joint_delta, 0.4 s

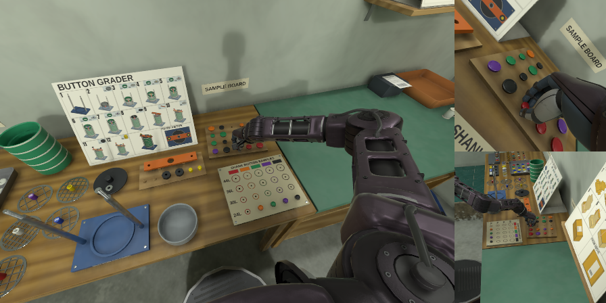R joints 74 54 -102 94 43 -41 61, 551 -231 25, 0 0 -100, 100 9 0, 10, tips 13 27 105, 20 51 105, 5 49 105, -8 34 55, -18 33 50. Torso joints 666. Base. Head -20 51. Camera 122 -29 581, 59 -21 -78, -34 -94 0

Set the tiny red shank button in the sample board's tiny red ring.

R527527494541537504443490t500509498i500498499m500496499r500500497l501500497 E501500
